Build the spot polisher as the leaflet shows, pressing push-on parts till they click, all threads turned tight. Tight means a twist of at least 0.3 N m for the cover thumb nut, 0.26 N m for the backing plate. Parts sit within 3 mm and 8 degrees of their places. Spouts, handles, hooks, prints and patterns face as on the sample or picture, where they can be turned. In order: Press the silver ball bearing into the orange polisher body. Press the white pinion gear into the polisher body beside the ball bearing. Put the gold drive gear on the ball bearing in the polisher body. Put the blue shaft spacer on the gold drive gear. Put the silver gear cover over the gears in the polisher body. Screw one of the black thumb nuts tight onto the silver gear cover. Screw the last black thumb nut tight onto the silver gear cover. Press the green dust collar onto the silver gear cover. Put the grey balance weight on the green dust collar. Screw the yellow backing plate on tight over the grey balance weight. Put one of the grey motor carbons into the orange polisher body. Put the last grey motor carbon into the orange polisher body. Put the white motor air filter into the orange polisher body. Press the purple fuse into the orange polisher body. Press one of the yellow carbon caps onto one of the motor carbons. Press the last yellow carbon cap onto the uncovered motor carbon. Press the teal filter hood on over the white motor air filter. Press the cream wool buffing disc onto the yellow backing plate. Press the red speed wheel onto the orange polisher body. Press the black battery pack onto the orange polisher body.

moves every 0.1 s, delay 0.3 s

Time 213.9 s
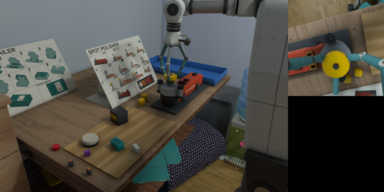C526 R530598502500600500401500486052t500468699i528516699m472516699e617520480

R500498498500501500500t500511498i485492496m515491496
Rt500504499i495497499m505497499
R500498498500499500500t500499500i501500500m499500500
R500498498500491500500t500499500i501501500m499500500
R500498498500470500500t500499500i501501500m499501500e501496500
R500498499500449500500t500498500i502501500m499501500
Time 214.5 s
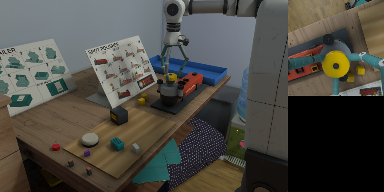C526 R530598502500600500400500492053t500467699i528517699m471517699e617520480

R500498499500435500500t500495500i504502500m496503500
R500498499500430500500t500495500i504502500
R501498498500429500500t500497500m498502500
R501498498500428500500
R500498498501428500500
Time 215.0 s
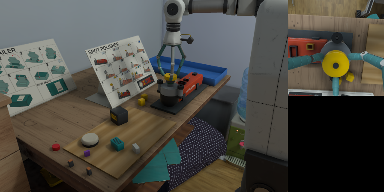C526 R530598502500600500417500444060t500463699i531518699m468518699e616519480

R500498499501428500500
R500499498500428500500e500498500
R501499499500429500500
R500498499500429500500
R500499499500428500500
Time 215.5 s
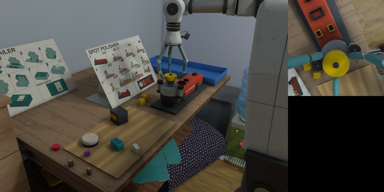C526 R530597502500600500512500401066t500460699i534520699m466520699e616520480

R500498498500428500500
R501499498500428500500
R501498498500428500500e501498500
R500498499500428500500
R500498499500429501500
